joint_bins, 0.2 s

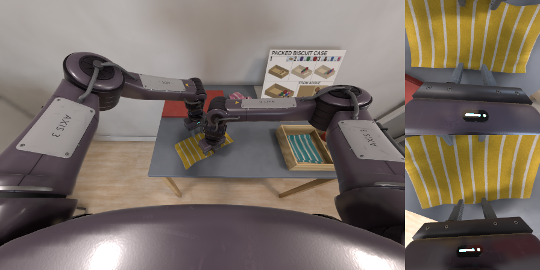R joints 84 22 -105 99 -71 -11 136, 431 -38 29, 6 4 -100, 51 -86 0, 42. L joints 97 3 -128 68 -56 23 11, 537 27 28, -6 -4 -100, -52 86 0, 42. Torso joints 727. Base. Head 0 56. Camera 128 0 625, 55 0 -83, 0 -100 0

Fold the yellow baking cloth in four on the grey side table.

127 128 127 127 129 127 128 97 126 127 127 126 129 128 127 98 128 128 128 128 128 128
